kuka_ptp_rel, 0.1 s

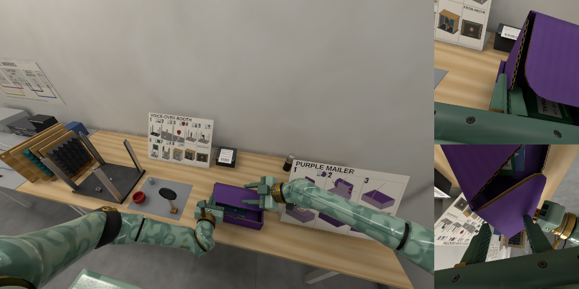R joints 53 37 -82 94 94 -35 -49, 449 -27 193, 19 75 -63, -95 -1 -30, 50. L joints 36 24 -96 85 -18 -87 140, 460 109 108, 96 2 -29, 2 -100 0, 2. Torso joints 487. Base. Camera 108 19 733, 74 16 -65, 22 -98 0

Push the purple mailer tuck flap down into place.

R: PTP_REL {A1 -0.59, A2 -0.53, A3 0.48, A4 -1.76, A5 1.77, A6 -0.12, A7 -2.62}
R: GRIP(49.7)
L: GRIP(0.0)
